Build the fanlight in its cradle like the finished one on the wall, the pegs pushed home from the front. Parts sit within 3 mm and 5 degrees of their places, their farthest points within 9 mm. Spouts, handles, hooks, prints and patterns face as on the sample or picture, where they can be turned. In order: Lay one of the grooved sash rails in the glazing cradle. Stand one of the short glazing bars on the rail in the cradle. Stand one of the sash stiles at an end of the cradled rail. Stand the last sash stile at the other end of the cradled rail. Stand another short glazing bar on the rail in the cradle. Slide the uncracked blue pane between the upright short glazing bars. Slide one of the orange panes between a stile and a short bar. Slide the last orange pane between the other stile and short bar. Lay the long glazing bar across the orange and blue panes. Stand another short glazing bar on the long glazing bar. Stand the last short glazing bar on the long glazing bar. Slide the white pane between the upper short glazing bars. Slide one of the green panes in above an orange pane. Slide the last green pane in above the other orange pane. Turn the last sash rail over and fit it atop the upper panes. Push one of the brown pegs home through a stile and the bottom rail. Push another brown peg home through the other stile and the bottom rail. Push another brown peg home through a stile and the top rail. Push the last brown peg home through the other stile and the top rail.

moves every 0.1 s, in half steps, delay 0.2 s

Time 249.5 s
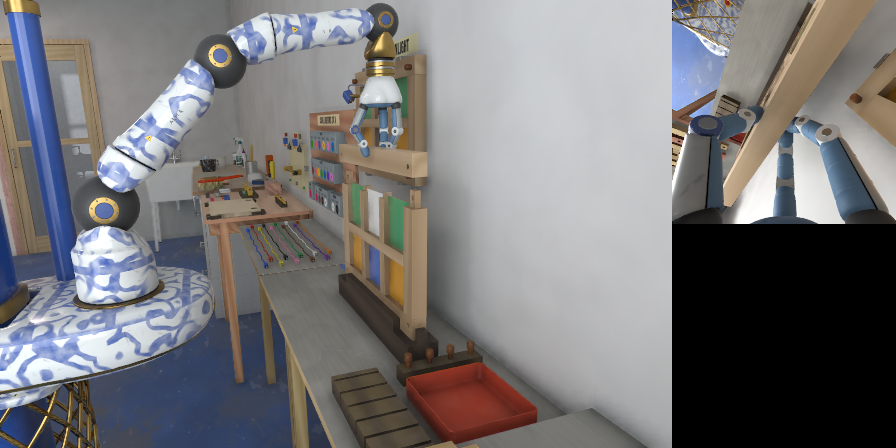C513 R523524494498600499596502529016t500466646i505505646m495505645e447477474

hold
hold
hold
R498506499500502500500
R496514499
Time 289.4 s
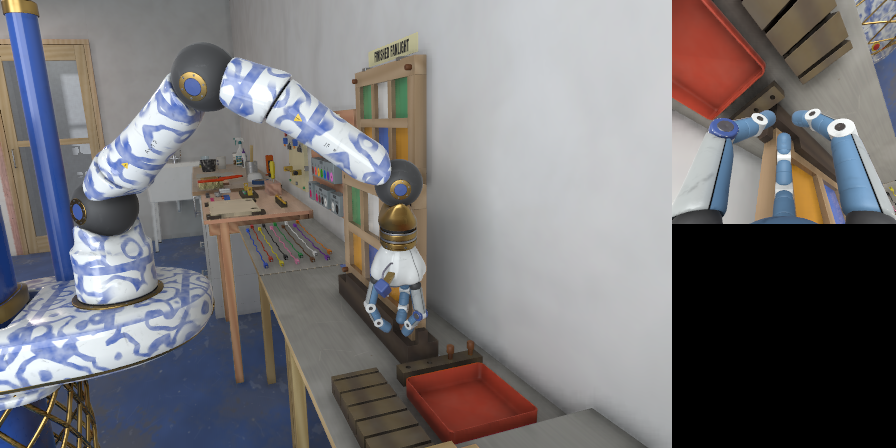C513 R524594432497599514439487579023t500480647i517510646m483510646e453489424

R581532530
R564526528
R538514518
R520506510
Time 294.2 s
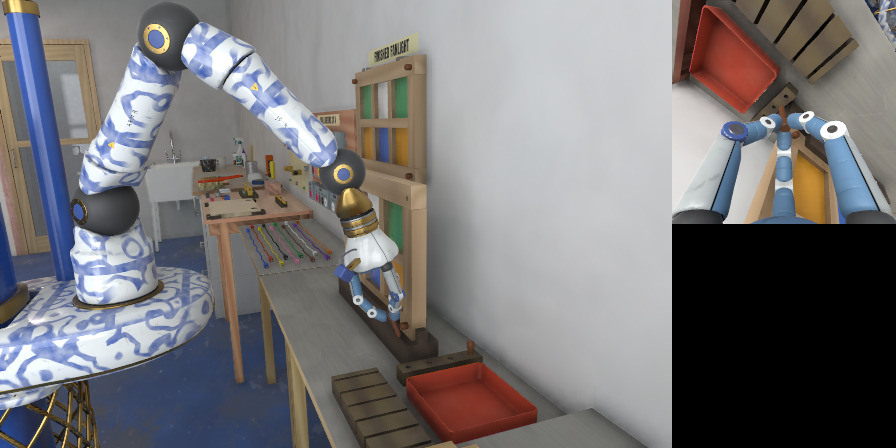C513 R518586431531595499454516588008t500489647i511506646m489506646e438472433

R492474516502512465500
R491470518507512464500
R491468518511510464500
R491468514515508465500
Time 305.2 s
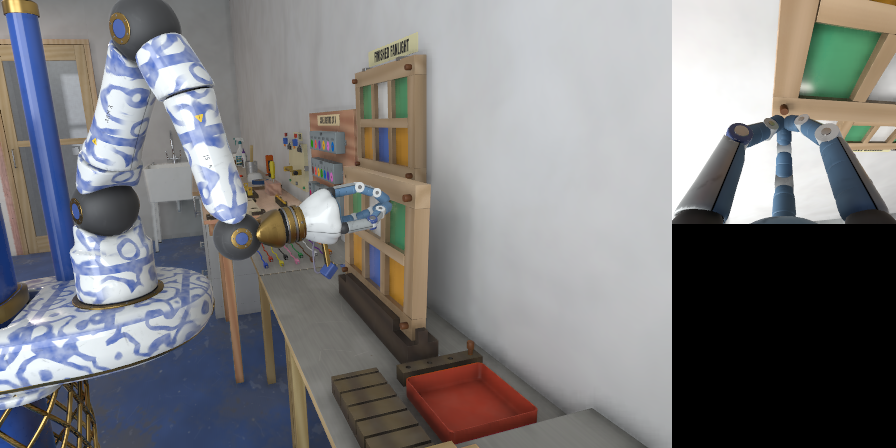C513 R519545442593494538463461585001t500491647i507505646m493505647e433472425

R567552452473516520500m495503500
R568556449471518521500
R568556449471518521500
R566556448472518524500t500501500i500499500m500499500
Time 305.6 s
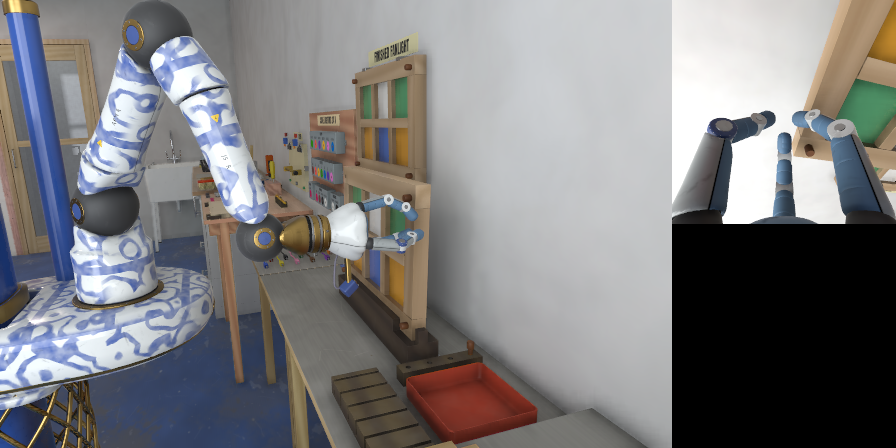C513 R532555433595512529475474593024t500480646i517510647m483511647e439475425

R564556449474518524500
R557554449475516527500
R552554451477516528500
R547554454478516530500
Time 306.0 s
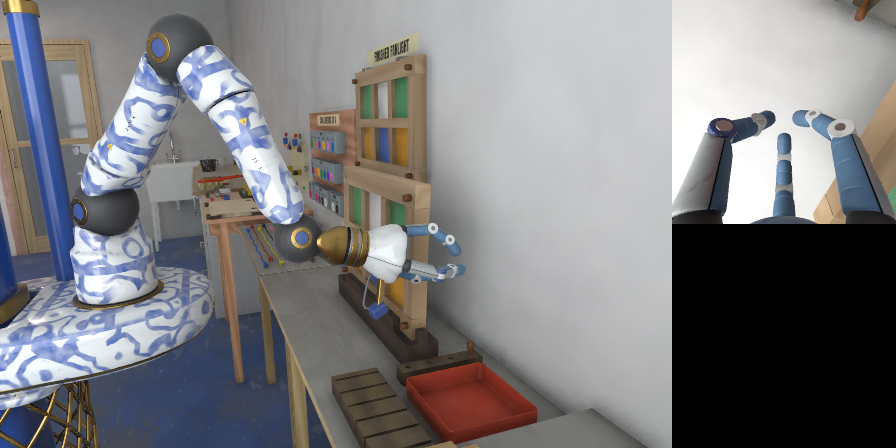C513 R544567423594529515488488599024t500480646i517510647m483510647e445479427

R543554460480514531500
R533552468481514534500
R526552476485512535500
R520550486489508536500
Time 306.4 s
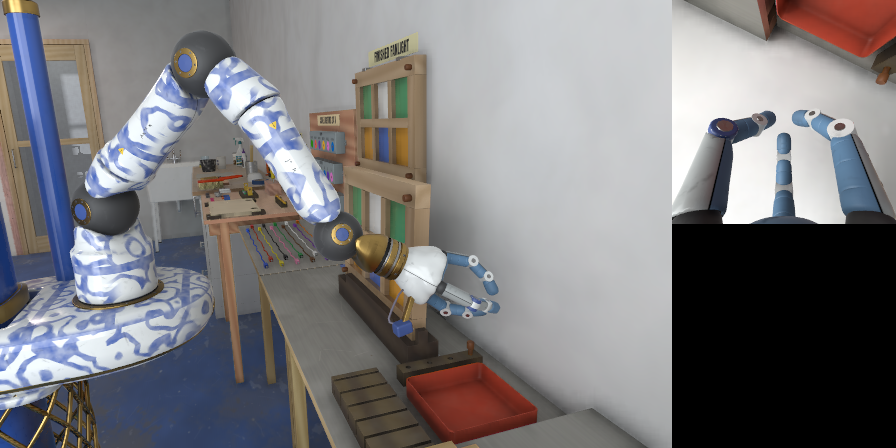C513 R554579413587549500498503600023t500481646i517509647m483510647e452484430

R514548492490506537500
R507546503492504538500
R503542514497500537500
R502536522501498539500e509544452
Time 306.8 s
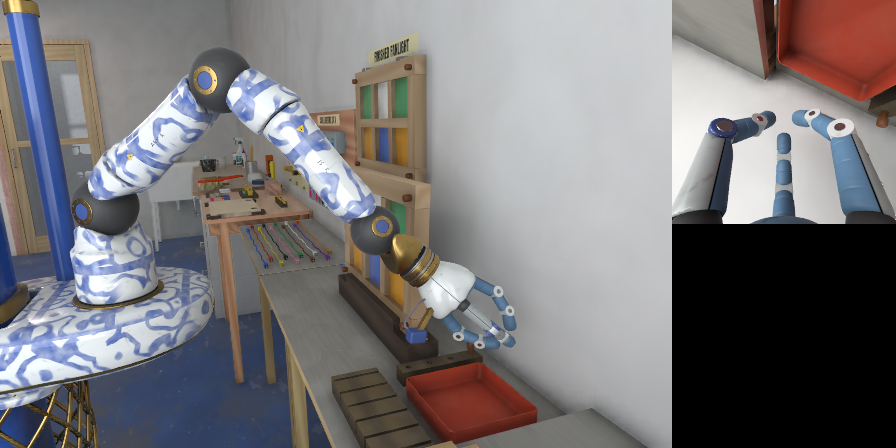C513 R558591409571569490502512599023t500481646i517509647m483510647e457490430

R503530531505494538500e517552466
R504526546508490535500e521554478
R504520553511488534500e524556488
R501512556513484533500e527556497
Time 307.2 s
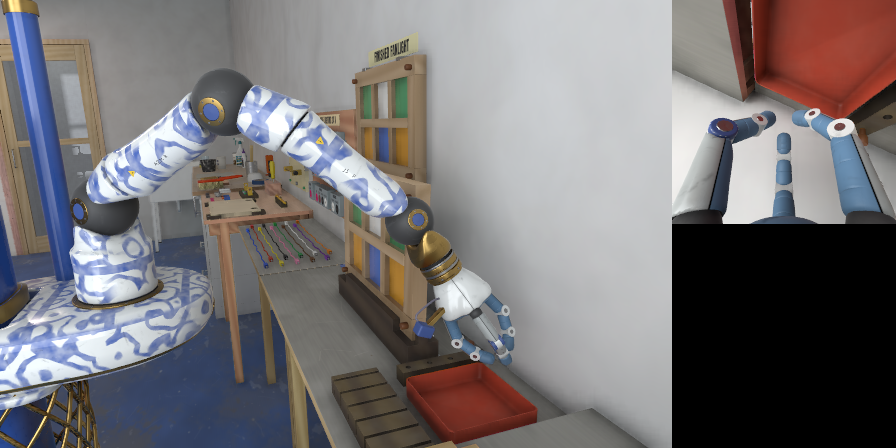C513 R559599413550586491497513599023t500481646i517509647m483510647e460499422

R498508563516482532500
R495506566517480528500
R495502571517480528500
R494500562514482525500
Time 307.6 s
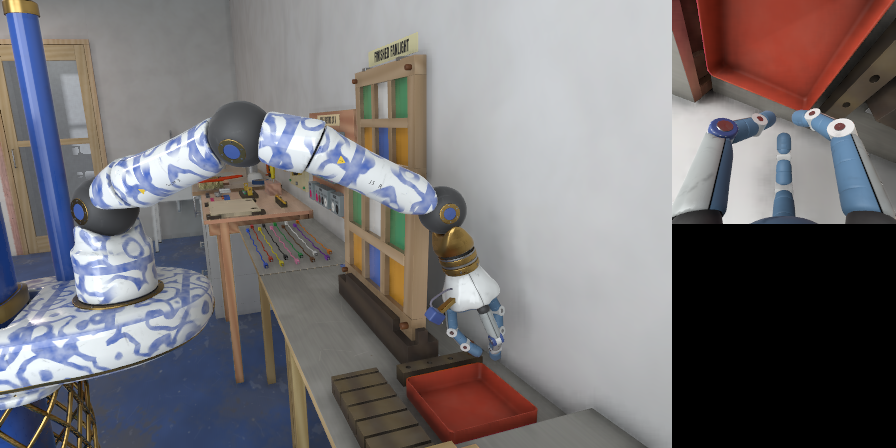C513 R558602426528596503484502599023t500481646i517509647m483510647e465511421

R494500551512486519500
R494500532508490512500
R498500516506494507500
R500500506
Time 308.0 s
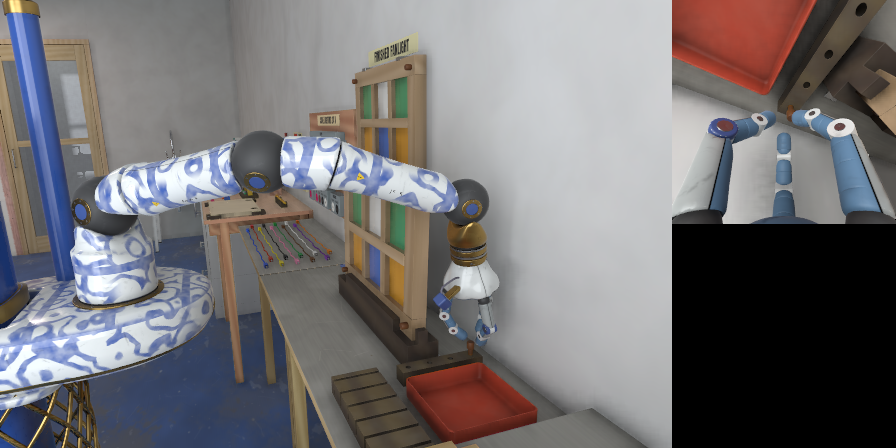C513 R556603440509598517472486595023t500481646i517509647m483510647e471523429

hold
hold
hold
R502512501
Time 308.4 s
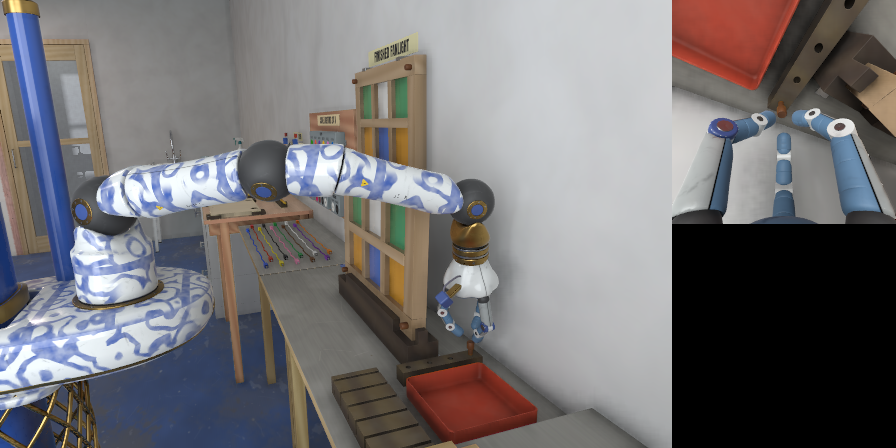C513 R556603442507598519470484594023t500481646i517509647m483510647e472524429

R502524501
R502530501
R500524500
R500514500
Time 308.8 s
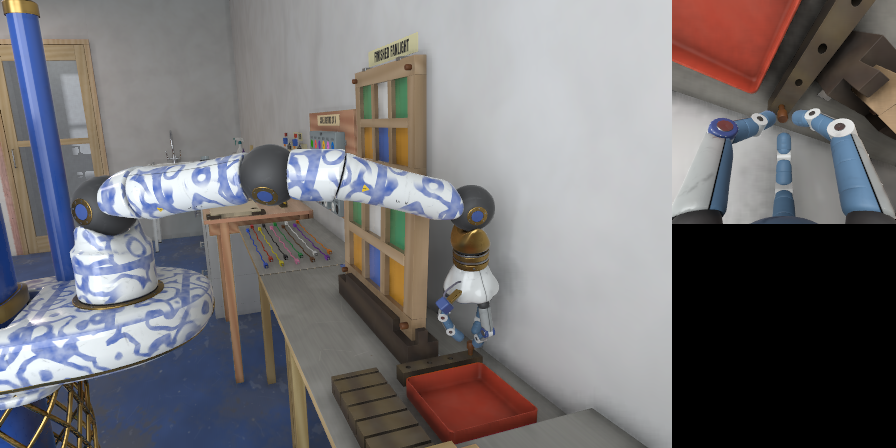C513 R556606442507598519470484594023t500481646i517509647m483510647e472526430

hold
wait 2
Rt500504500i495498500m504498500
hold
Rt500504500i495497500m505497500
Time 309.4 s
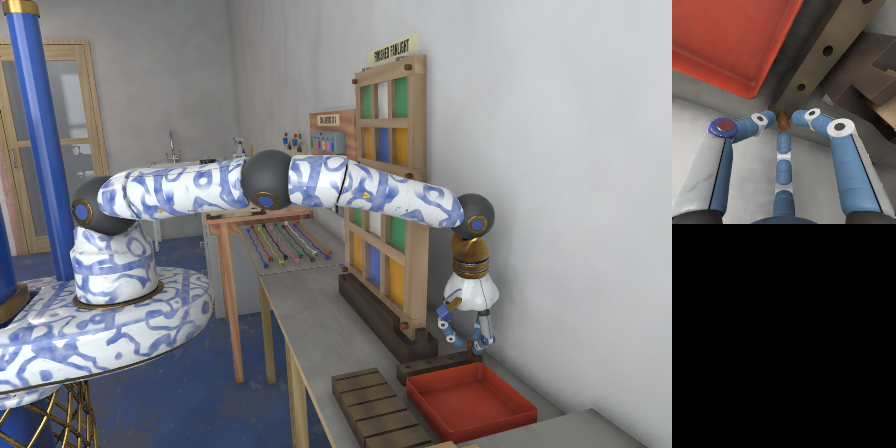C513 R556609442507598519470484594023t500481646i517509647m483510647e473528430

Rt500504500i495497500m505497500
Rt500504500i495497500m505497500
Rt500499500i499499499m505497500
Rt500501499i497498498m502499499
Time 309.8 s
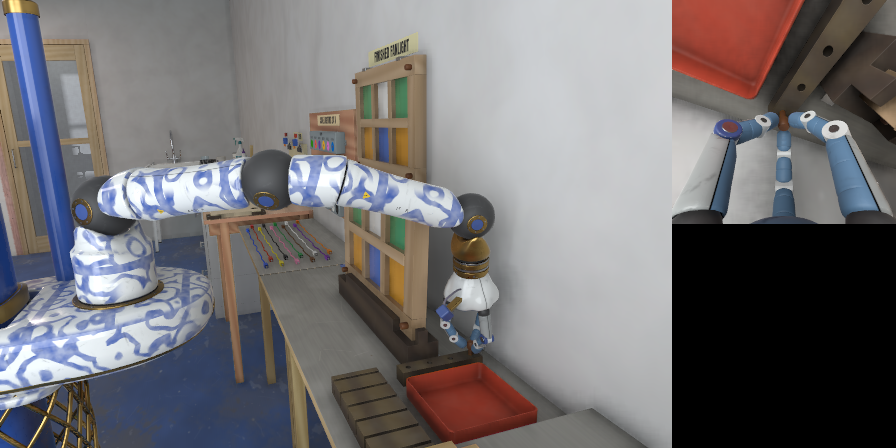C513 R556609442507598519470484594012t500485647i512507647m488507647e473528430

Rt500507497i491494495m508495495
Rt500513494i484491491m513493491
Rt500511495i486492492m512494493
R500500500
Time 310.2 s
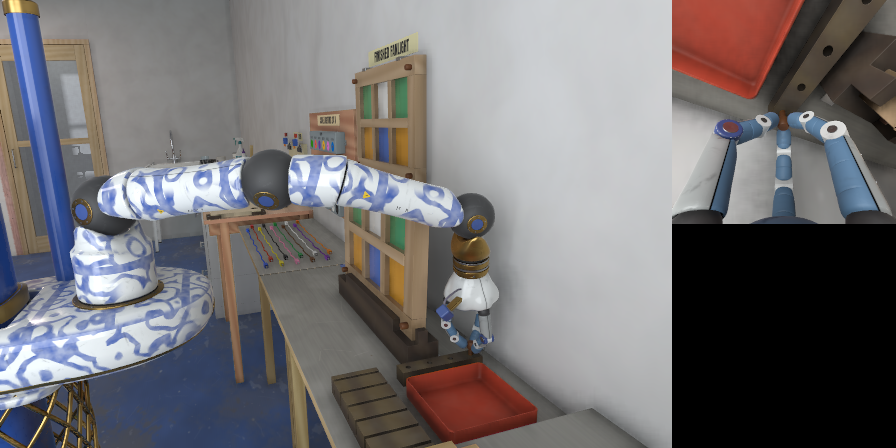C513 R556609442507598519470484594009t500486646i511506647m490505647e473528430

hold
Rm511494493
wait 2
R500480500
R498460499
R494442498
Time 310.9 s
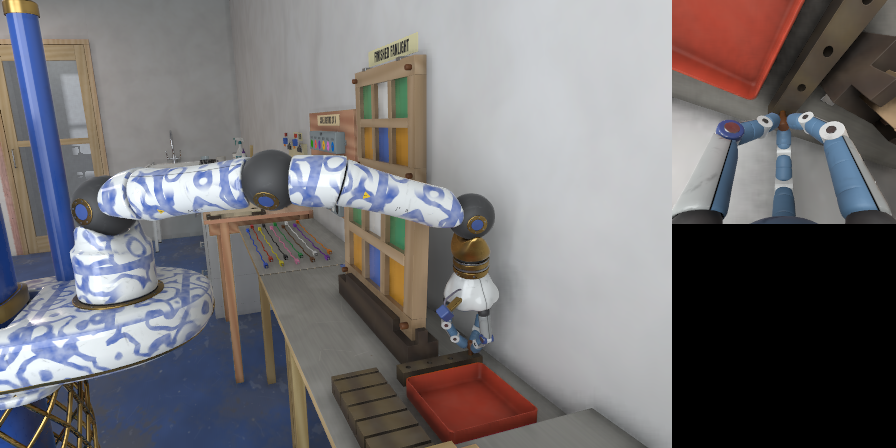C513 R556609442507598519470484594008t500486646i510506647m490505646e473528430

R487436495
R455448483t500511494i486490491m512493492
R418470469t500510495i487491492m511494494
R395484461t500511495
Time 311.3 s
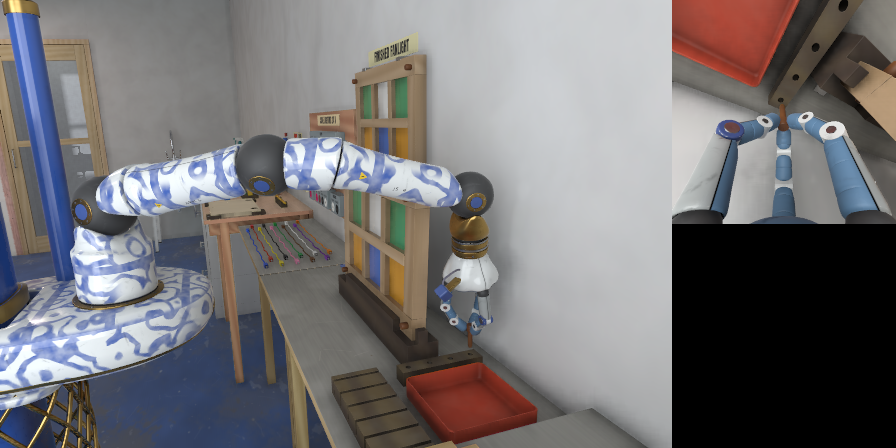C513 R555598441507598518470484594008t500486646i510506647m491505646e471520428

R389492461t500512494i485490490m513493492e421416438
R389494461499500502500t500513494i483488489m515492491e420428447
R389496461t500514493i482488488m516491490
R389498467497500503500
